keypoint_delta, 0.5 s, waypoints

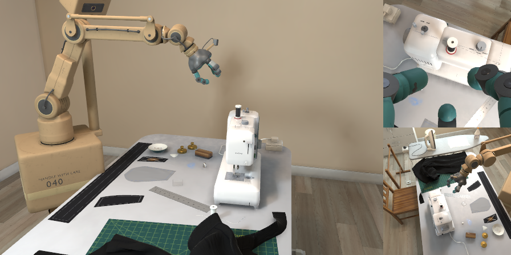R 84 246 1440, 65 76 6, -27 30 -91, 49, tips 0 -34 119, 31 18 119, -31 18 119. Camera 732, 0 32 95, 100 1 0

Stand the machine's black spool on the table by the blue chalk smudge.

R598565516500511458473508479t500501501i499499501m501499501
